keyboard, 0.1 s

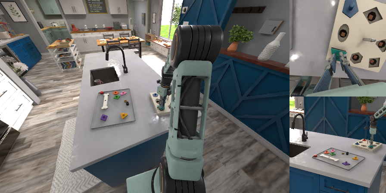R 138 546 536, 0 100 0, 75 0 67, 14. Base. Head -16 41. Camera 629, 0 65 76, 100 0 0

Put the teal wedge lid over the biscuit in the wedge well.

> f2 x14
